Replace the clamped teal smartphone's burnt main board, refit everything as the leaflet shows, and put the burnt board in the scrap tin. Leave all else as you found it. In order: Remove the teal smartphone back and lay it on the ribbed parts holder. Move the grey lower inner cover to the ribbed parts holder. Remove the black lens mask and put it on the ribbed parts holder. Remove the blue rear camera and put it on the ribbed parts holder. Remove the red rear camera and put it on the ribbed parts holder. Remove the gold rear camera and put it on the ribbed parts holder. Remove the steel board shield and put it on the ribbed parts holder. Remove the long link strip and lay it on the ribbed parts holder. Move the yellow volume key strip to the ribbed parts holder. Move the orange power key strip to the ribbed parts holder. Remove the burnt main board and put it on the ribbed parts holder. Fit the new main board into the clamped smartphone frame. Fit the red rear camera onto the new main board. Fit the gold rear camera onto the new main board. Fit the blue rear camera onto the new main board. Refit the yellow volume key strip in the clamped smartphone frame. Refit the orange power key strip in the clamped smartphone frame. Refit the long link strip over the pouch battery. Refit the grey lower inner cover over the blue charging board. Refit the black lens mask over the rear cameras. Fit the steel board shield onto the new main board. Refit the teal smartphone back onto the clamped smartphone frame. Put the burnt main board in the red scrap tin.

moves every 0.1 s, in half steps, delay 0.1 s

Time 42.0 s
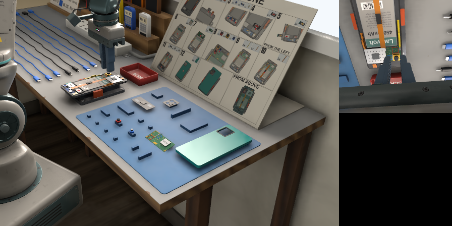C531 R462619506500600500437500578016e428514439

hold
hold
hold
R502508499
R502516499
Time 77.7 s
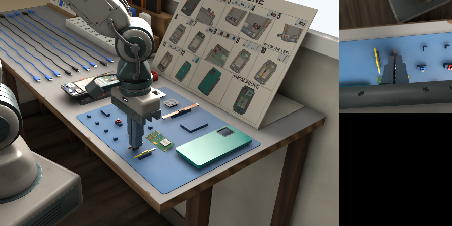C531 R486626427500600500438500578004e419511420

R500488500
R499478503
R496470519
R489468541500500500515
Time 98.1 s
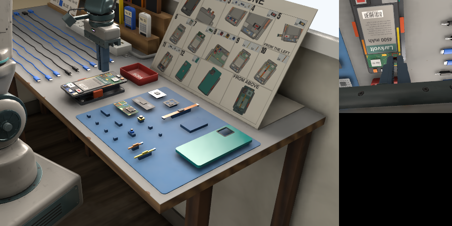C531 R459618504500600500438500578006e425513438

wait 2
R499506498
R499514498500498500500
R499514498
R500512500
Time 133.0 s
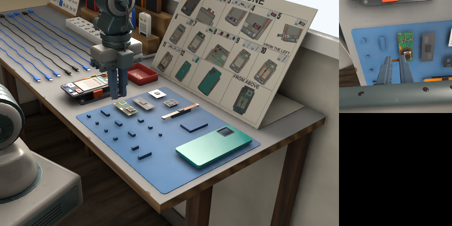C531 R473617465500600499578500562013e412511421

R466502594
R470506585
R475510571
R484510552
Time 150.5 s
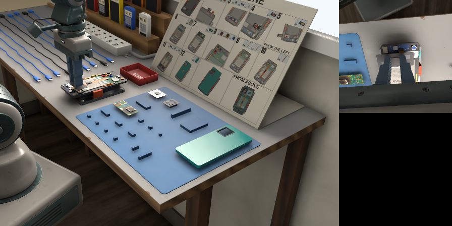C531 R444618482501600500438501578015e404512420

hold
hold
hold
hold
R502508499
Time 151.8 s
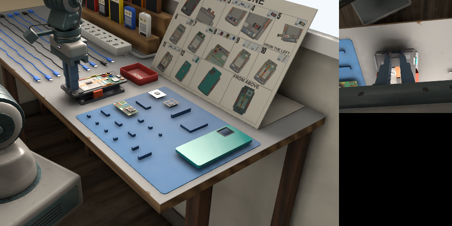C531 R442622482500600500438500578015e405511421

R502516499
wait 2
R500508500
R500500500
R500498500
hold
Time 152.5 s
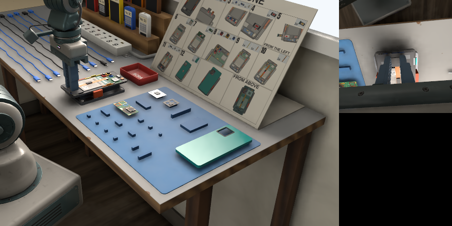C531 R442622482500600500438500578015e405512421

hold
R500498500500500500510
R500500500500500500507
hold
hold
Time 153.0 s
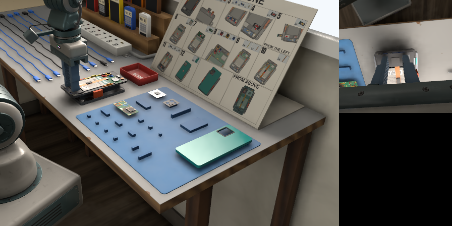C531 R442622482500600500438500578022e405512421

R500494500
R500484500
R512480499
R532484498
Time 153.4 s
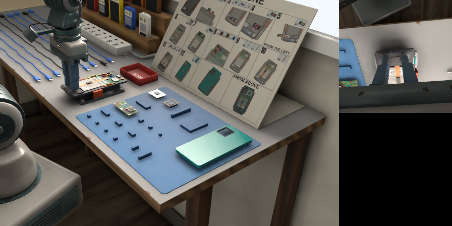C531 R442620482500600500438500578022e404512420

R560490494500500500512
R588492492
R606494490
R615498489
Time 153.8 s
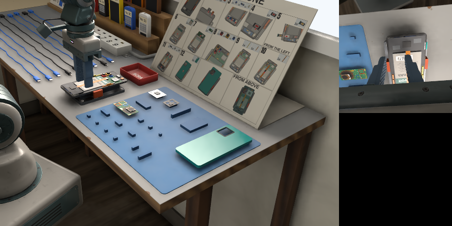C531 R453618481500600500438500578034e408511422

R617500488
R618500489
R618500489
R616502490
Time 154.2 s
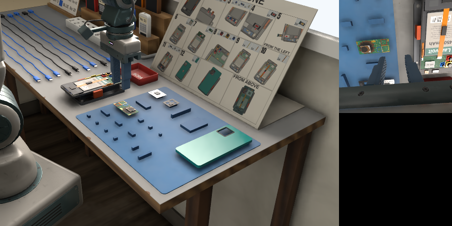C531 R477617479499600500438499578034e422512429

R609512490
R597528491
R577534492
R551528497
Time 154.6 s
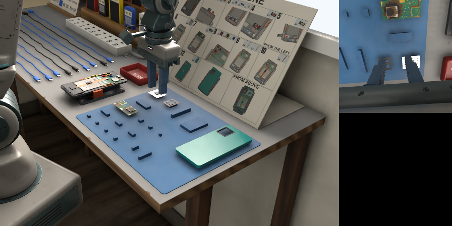C531 R499620477499600500438500578034e438515434

R528516498
hold
hold
R500500500
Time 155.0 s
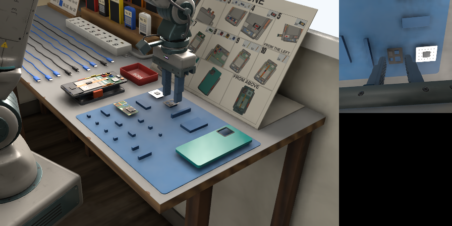C531 R506624476500600500438500578034e444517436

hold
hold
R500510500
R500518500
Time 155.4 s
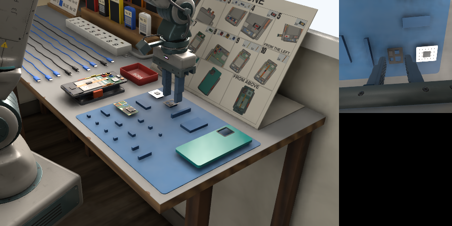C531 R506624476500600500438500578034e444517436

R500518500
R500512500
hold
hold
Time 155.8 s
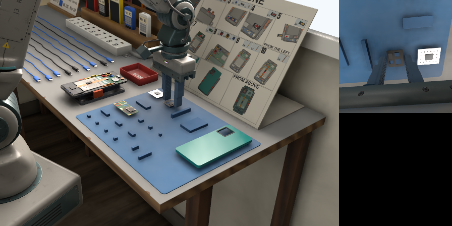C531 R506627476500600500438500578034e446518437

hold
R500500500500500500496
hold
hold
hold
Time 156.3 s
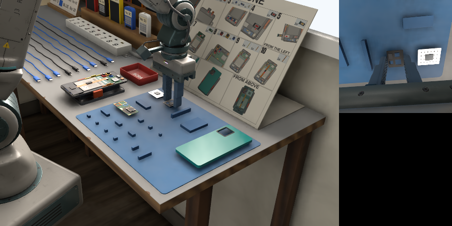C531 R506627476500600500438500578030e446518437

R500500500500500500495
hold
hold
hold
R499496498500500500490
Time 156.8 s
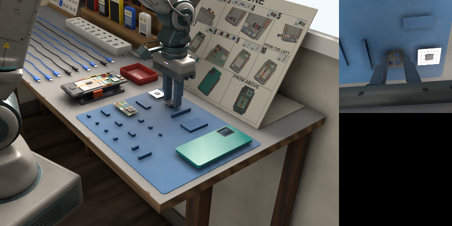C531 R506627476500600500438500578028e446518437

R499490498
R500482500
R498476504
R482470512
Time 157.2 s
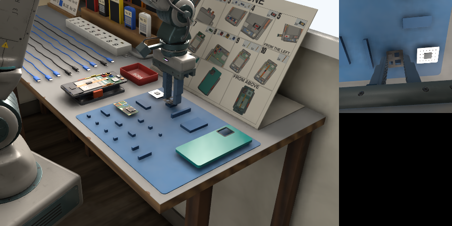C531 R506625476500600500438500578028e445517437

R463464524
R437464542
R417470555
R404482561
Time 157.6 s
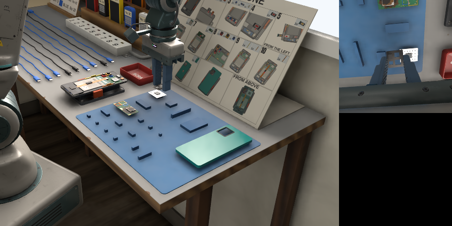C531 R497618482500600500438500578028e438515436

R402494562
R402500562
R405502563
R413506557
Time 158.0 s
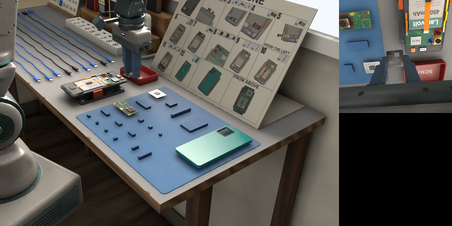C531 R477617495501600500438500578028e430513436

R425512550
R447514535
R467510522
R485504510
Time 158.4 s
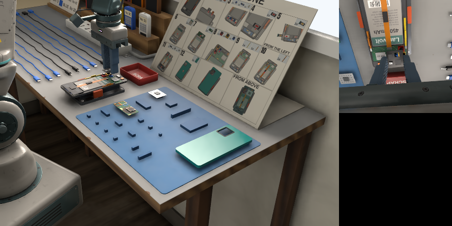C531 R464619504501600500438500578028e428513438

hold
hold
hold
hold
R499508498
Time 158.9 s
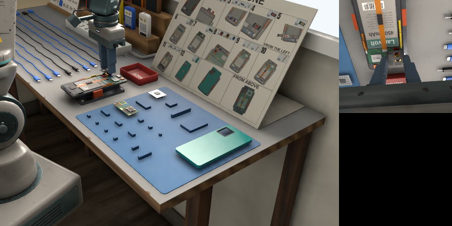C531 R462619505500600500438500578028e428514439

R499514498500502500500
R500514500
R502508499
R502506499
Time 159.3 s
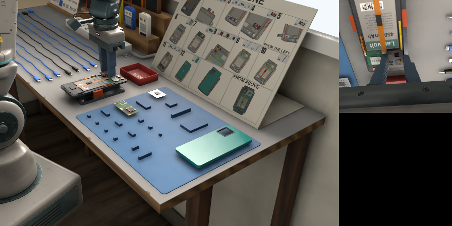C531 R462621505500600500438500579028e429514439

R500506500
hold
hold
hold
R500504500
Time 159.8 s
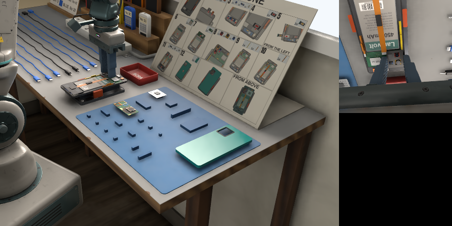C531 R462622505500600500438500579028e429514440

R500506500
R500510500
R500514500
R500514500
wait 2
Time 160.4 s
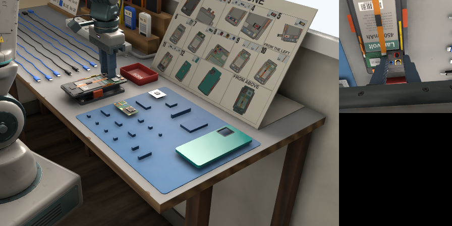C531 R462623505500600501438499579028e429514440

R500506500
R500500500
R500498500
hold
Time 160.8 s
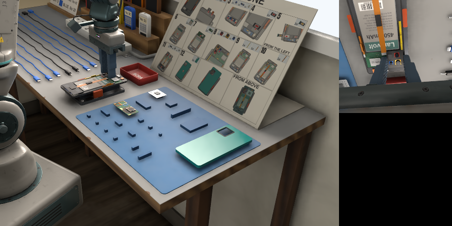C531 R462622505500600500438500579028e429514440

hold
R500502500
R500502500500500500510
R500502500500500500506
hold
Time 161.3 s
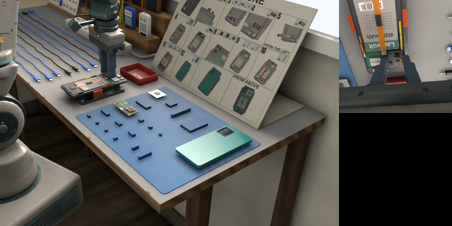C531 R462622505500600500438500579033e429514440

hold
hold
R500494500
R500490500500498500500
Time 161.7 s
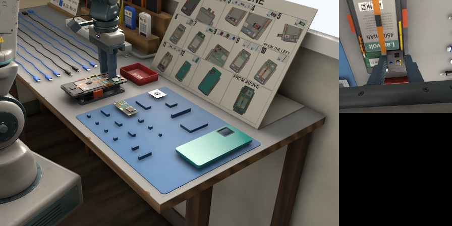C531 R462622505500600500438500579034e429514440

R500494500
R500502500
R500506500
hold
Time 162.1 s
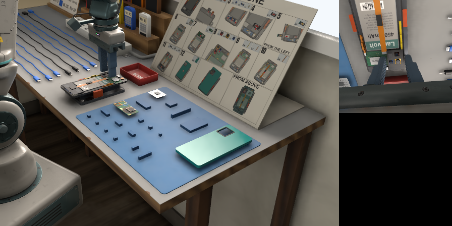C531 R462622505500600500438500578034e429514440

hold
hold
R500500500500500500496
hold
hold
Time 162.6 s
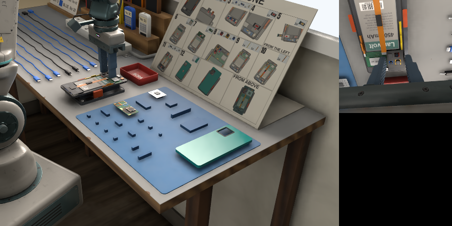C531 R462622505500600500438500578030e429514440

hold
R502500499500500500495
hold
hold
